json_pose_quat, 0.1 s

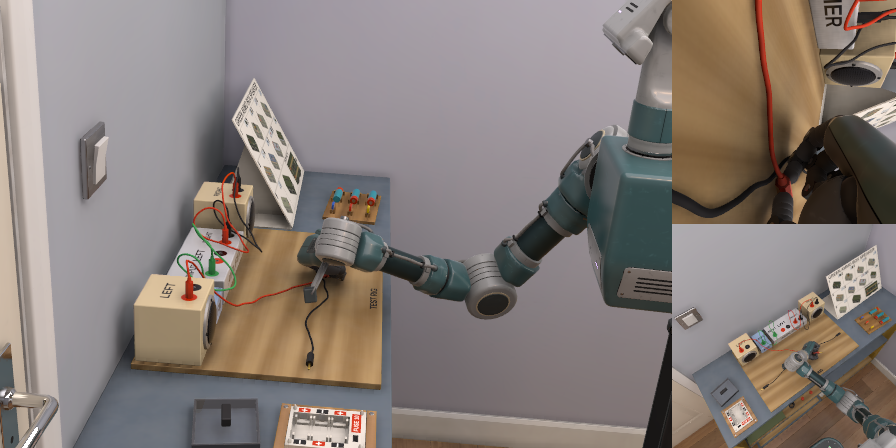R 542 -265 16, -36 -64 -68, 87 -49 0, 0, tips 18 37 105, 18 60 106, 7 44 67, -10 41 59, -21 40 54. Base. Camera 379 1306 776, 9 -92 -38, -99 -13 6
{"arm": {"position": [0.542, -0.265, 0.016], "rotation": [0.202, 0.790, 0.463, -0.348], "gripper": 0.000, "thumb": [0.018, 0.037, 0.105], "index": [0.018, 0.060, 0.106], "middle": [0.007, 0.044, 0.067], "ring": [-0.010, 0.041, 0.059], "little": [-0.021, 0.040, 0.054]}, "base": [0.000, 0.000, 0.000]}

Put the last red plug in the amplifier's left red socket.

{"arm": {"position": [0.544, -0.264, 0.032], "rotation": [0.194, 0.799, 0.464, -0.331], "thumb": [0.019, 0.041, 0.103], "index": [0.019, 0.056, 0.105], "middle": [0.007, 0.043, 0.065], "ring": [-0.010, 0.041, 0.057], "little": [-0.021, 0.041, 0.052]}}
